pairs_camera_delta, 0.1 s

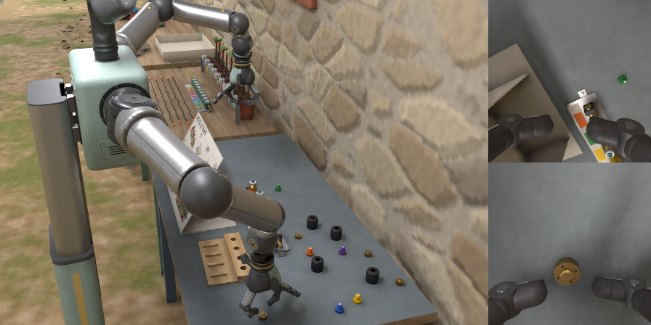R 50 390 1396, 3 88 47, 79 -31 53, 33, tips 0 -26 129, 23 101 131, 0 24 131, -23 102 129. L -5 -217 1971, 1 89 45, 96 12 -24, 24, tips 0 22 129, 23 -102 129, 0 -20 130, -23 -102 129. Base. Camera 1006, 0 -89 -45

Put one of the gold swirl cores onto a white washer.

R: position x=+0 y=+8 z=+3 rotation rx=-0.5 ry=-0.2 rz=+0.5 grip=-1 thumb thumb_x=+0 thumb_y=+0 thumb_z=-1 index index_x=+0 index_y=+3 index_z=-3 middle middle_x=+0 middle_y=+1 middle_z=+0 ring ring_x=+0 ring_y=+0 ring_z=+0 | L: position x=+0 y=+0 z=+0 grip=-1 thumb thumb_x=+0 thumb_y=+0 thumb_z=-1 index index_x=+0 index_y=+0 index_z=+0 middle middle_x=+0 middle_y=+0 middle_z=+0 ring ring_x=+0 ring_y=+0 ring_z=+0
